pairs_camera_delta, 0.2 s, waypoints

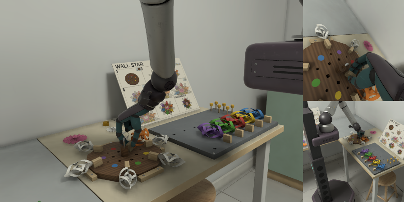R -70 134 778, 3 97 23, -95 -5 31, 7, tips 16 36 124, 24 58 125, 7 57 125, -10 43 56, -22 41 51. Base. Camera 339, -3 -97 -24

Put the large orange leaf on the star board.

position x=+0 y=+1 z=+0 rotation rx=+0.0 ry=+0.0 rz=-0.1 grip=-7 thumb thumb_x=+0 thumb_y=+3 thumb_z=-1 index index_x=+0 index_y=-2 index_z=-1 middle middle_x=+0 middle_y=-2 middle_z=-1 ring ring_x=+0 ring_y=+0 ring_z=+0 little little_x=+1 little_y=-1 little_z=+0 | base forward=+0 left=+0 turn_left=+0.0
